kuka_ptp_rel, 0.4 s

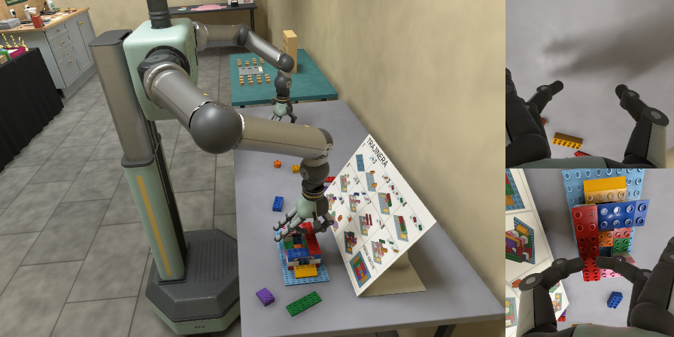R joints 95 69 -119 101 -65 -3 -59, 453 -435 837, 0 0 -100, -100 0 0, 14, tips 0 -17 129, 23 103 129, 0 15 130, -23 100 131. L joints 78 49 -99 104 -74 -13 -13, 475 259 820, 0 1 -100, 92 39 0, 76, tips 0 48 145, 23 -102 129, 0 -46 146, -23 -101 131. Torso joints 757. Base. Camera 273 -1119 1558, 3 82 -57, 100 -7 -6

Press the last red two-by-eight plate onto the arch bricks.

R: PTP_REL {A1 -1.56, A2 -4.83, A3 4.20, A4 4.04, A5 -2.74, A6 -1.35, A7 25.29}
R: GRIP(41.1)
R: SET_thumb({thumb_x 0.0, thumb_y -11.8, thumb_z 0.0})
R: SET_middle({middle_x 0.0, middle_y 10.5, middle_z 0.0})
L: PTP_REL {A1 0.00, A2 -0.04, A3 0.00, A4 -0.08, A5 0.00, A6 0.03, A7 -0.04}
